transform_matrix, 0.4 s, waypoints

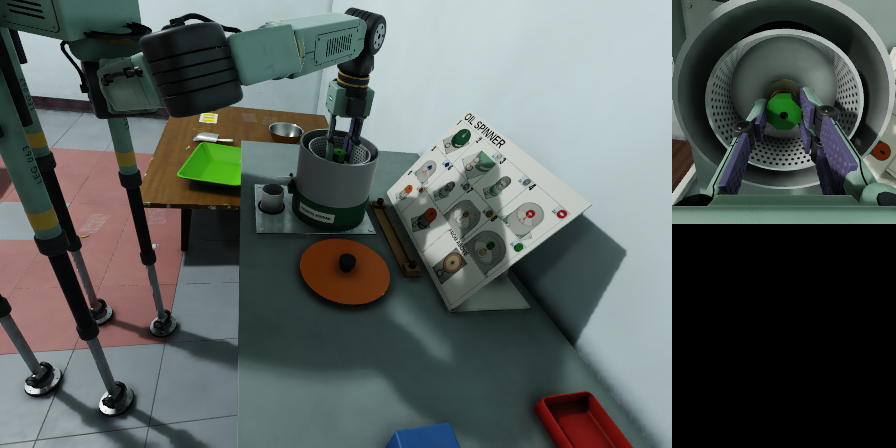R 659 89 161, 0 0 -100, 89 46 0, 32. Base. Camera 679 -647 505, 1 80 -59, 98 12 17
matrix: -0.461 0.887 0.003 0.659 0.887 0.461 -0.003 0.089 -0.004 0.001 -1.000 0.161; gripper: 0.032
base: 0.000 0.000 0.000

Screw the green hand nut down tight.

matrix: 0.369 0.929 0.005 0.659 0.929 -0.369 0.003 0.089 0.005 0.004 -1.000 0.161; gripper: 0.024
